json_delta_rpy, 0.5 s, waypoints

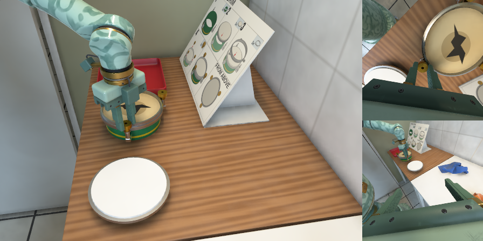R 361 -187 276, 35 81 -47, 94 -34 11, 110. L 428 392 77, 1 1 -100, 65 76 1, 24. Base. Camera 570 -143 504, -1 79 -62, 100 2 0

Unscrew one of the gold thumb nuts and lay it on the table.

{"right": {"position": {"x": 0.0, "y": 0.2, "z": 0.0}}, "left": {"position": {"x": 0.7, "y": 0.1, "z": 0.6}, "rotation": {"roll": 0.4, "pitch": -0.2, "yaw": -22.7}, "grip": 0.33}, "base": {"forward": 0.1, "left": 0.0, "turn_left": 0.0}}
